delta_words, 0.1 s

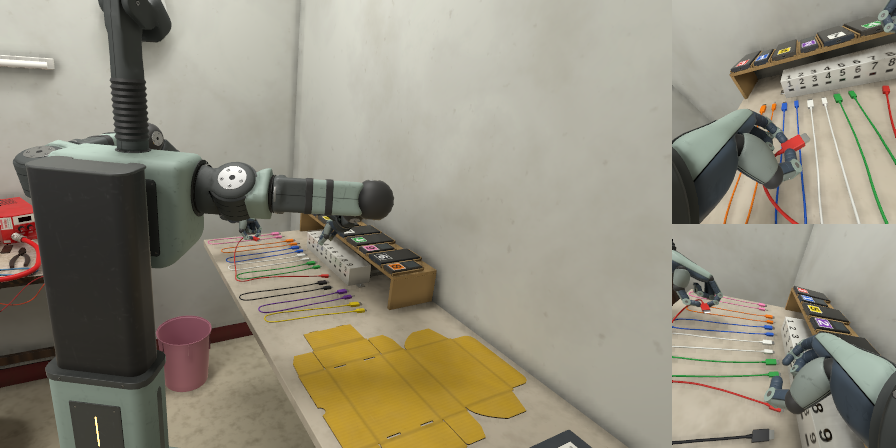R -13 523 1294, -50 86 3, 7 0 100, 11, tips 14 23 90, 14 56 91, 5 37 62, -9 34 55. L -237 574 1400, 41 86 -29, -56 -1 -83, 5, tips 15 -27 90, 15 -51 92, 6 -38 53, -8 -36 47. Base. Camera 647, 3 33 94, 100 -8 0

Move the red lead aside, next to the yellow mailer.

R left 1 down 4 cw 9 open 1t500500500i500500500m500500500r500500500 L right 0 close 5t501488494i503512493m500500500r500500500 B500500500
